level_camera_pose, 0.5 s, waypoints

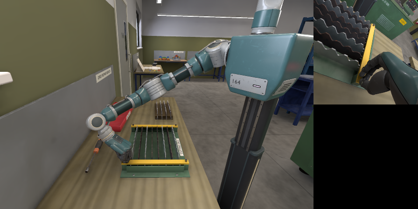R -143 494 526, -1 100 0, 99 1 -13, 1, tips 16 37 124, 24 54 125, 6 52 124, -10 40 58, -21 40 53. Base. Camera 553, 1 38 93, 100 -2 0
R464623381499600500599501487001t500500500i500500500m500500500r500500500l500500500 B500500500

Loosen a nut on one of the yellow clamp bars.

R464623381499600500599501487010t500494500i500506500m500507500r500500501l500500502
